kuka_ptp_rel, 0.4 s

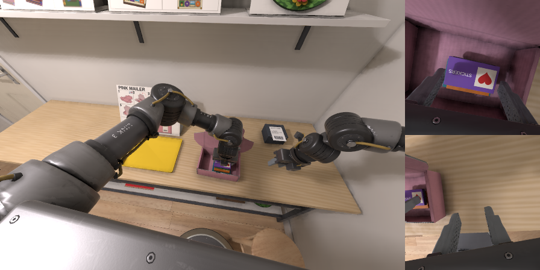R joints 93 47 -107 123 -62 -16 -24, 481 -245 168, 23 19 -95, 13 -98 -16, 38. L joints 85 -6 -114 86 -67 -18 2, 506 -22 74, 26 0 -97, -1 -100 0, 82. Torso joints 806. Base. Head 11 49. Camera 127 13 700, 65 13 -75, 19 -98 0

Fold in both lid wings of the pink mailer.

R: PTP_REL {A1 4.43, A2 -9.42, A3 -0.50, A4 -5.97, A5 -4.24, A6 7.36, A7 -15.98}
R: GRIP(44.5)
L: PTP_REL {A1 9.52, A2 5.79, A3 0.24, A4 15.30, A5 -1.49, A6 5.71, A7 -5.88}
L: GRIP(44.4)
